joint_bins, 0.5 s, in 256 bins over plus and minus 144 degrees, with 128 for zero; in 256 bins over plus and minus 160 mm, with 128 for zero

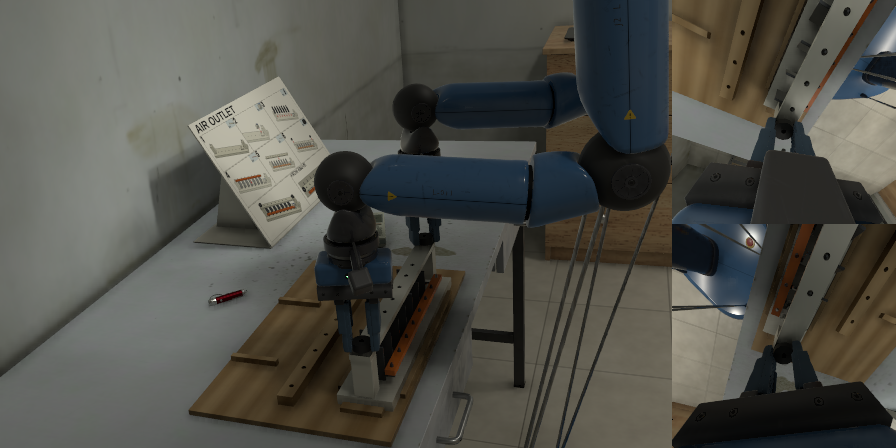R joints -28 -7 103 0 -96 86, 354 -69 111, 0 -1 -100, 85 53 0, 25. L joints 11 -12 108 0 -96 -86, 356 267 111, 0 0 -100, -97 -26 0, 25. Torso joints 788. Base. Camera 40 1060 645, 36 -85 -39, -93 -34 -10

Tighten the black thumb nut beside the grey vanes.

128 128 128 128 128 182 0 128 128 128 128 128 74 0 128 128 128 128
